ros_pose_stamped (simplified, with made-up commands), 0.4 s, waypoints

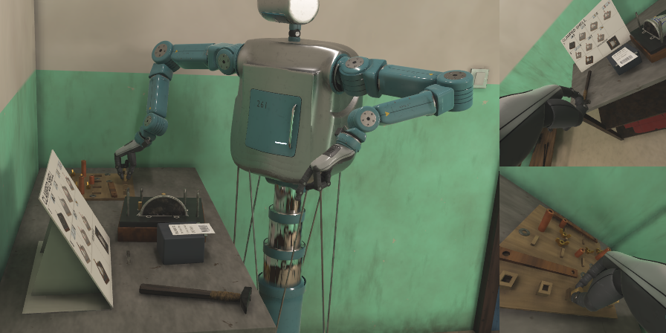R 259 -537 885, 1 0 -100, 43 -90 1, 0, tips 15 35 124, 17 56 126, 6 44 68. L 379 359 1052, 0 0 -100, -95 30 0, 0, tips 33 -78 95, 29 -110 121, 5 -40 64. Base. Camera 1724 1170 1535, -76 -59 -26, -63 78 6
right_pose: {position: {x: 0.2589, y: -0.5366, z: 0.8850}, orientation: {x: 0.975, y: 0.221, z: 0.002, w: 0.002}}
right_gripper: {position: 0.0001}
right_thumb: {thumb_x: 0.0152, thumb_y: 0.0347, thumb_z: 0.1242}
right_index: {index_x: 0.0172, index_y: 0.0558, index_z: 0.1256}
right_middle: {middle_x: 0.0064, middle_y: 0.0438, middle_z: 0.0684}
left_pose: {position: {x: 0.3795, y: 0.3590, z: 1.0518}, orientation: {x: -0.591, y: 0.807, z: -0.001, w: 0.000}}
left_gripper: {position: 0.0000}
left_thumb: {thumb_x: 0.0327, thumb_y: -0.0781, thumb_z: 0.0947}
left_index: {index_x: 0.0291, index_y: -0.1102, index_z: 0.1209}
left_middle: {middle_x: 0.0052, middle_y: -0.0399, middle_z: 0.0643}
base: {forward: 0.0000, left: 0.0000, turn_left: 0.000}

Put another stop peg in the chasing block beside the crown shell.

right_pose: {position: {x: 0.2605, y: -0.5316, z: 0.9127}, orientation: {x: 0.976, y: 0.220, z: 0.000, w: -0.001}}
right_gripper: {position: 0.0000}
right_thumb: {thumb_x: 0.0170, thumb_y: 0.0492, thumb_z: 0.1194}
right_index: {index_x: 0.0190, index_y: 0.0409, index_z: 0.1198}
right_middle: {middle_x: 0.0065, middle_y: 0.0438, middle_z: 0.0644}
left_pose: {position: {x: 0.3794, y: 0.3588, z: 1.0519}, orientation: {x: -0.591, y: 0.807, z: -0.001, w: 0.000}}
left_thumb: {thumb_x: 0.0327, thumb_y: -0.0781, thumb_z: 0.0946}
left_index: {index_x: 0.0291, index_y: -0.1100, index_z: 0.1210}
left_middle: {middle_x: 0.0053, middle_y: -0.0399, middle_z: 0.0651}
base: {forward: 0.0000, left: -0.0002, turn_left: 0.001}
